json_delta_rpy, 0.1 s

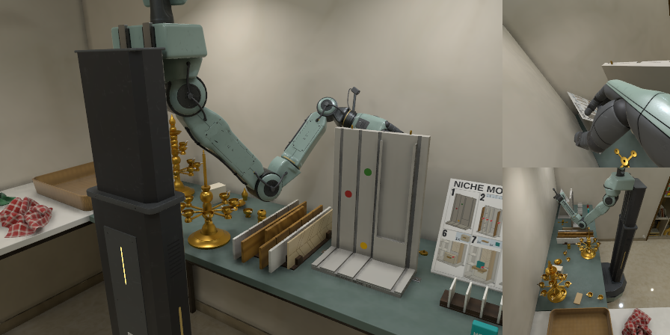R 603 -473 1184, 62 -64 -44, -72 -70 0, 25, tips 20 25 149, 19 87 149, 8 52 89, -13 48 80. Base. Camera -734 -812 1484, 78 56 -29, 57 -82 -3

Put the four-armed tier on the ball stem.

{"arm": {"position": {"x": -1.8, "y": -4.5, "z": -27.0}, "rotation": {"roll": 1.8, "pitch": 1.5, "yaw": -2.0}}}
